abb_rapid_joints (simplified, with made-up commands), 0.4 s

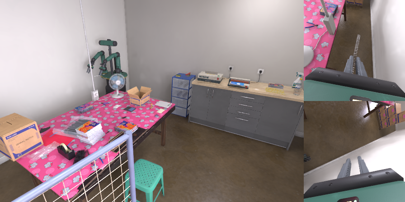R joints -24 -11 -14 124 -20 31 -63, 492 -162 1071, 61 -3 -79, 79 -3 61, 26. L joints -6 -10 0 123 -3 32 4, 489 154 1068, 58 -4 -82, -8 -100 -1, 11. Torso joints 556. Base. Camera 2458 2478 1865, -77 -48 -41, -53 85 0
T_ROB_R: MoveAbsJ [-24.4,-11.2,-13.7,124.1,-20.2,31.0,-63.5], v10, fine, tool0;
T_ROB_R: g_MoveTo 26.2;
T_ROB_L: MoveAbsJ [-6.2,-10.1,0.5,122.6,-2.7,32.3,3.9], v10, fine, tool0;
T_ROB_L: g_MoveTo 11.4;
Set_torso [555.6];
Set_base [0.0,0.0,0.0];

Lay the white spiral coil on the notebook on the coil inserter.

T_ROB_R: MoveAbsJ [-24.4,-10.9,-13.8,123.9,-20.0,31.0,-63.6], v300, fine, tool0;
T_ROB_L: MoveAbsJ [-6.2,-9.9,0.5,122.4,-2.7,32.3,3.8], v300, fine, tool0;
T_ROB_L: g_MoveTo 8.7;
Set_base [-98.6,3.2,0.7];
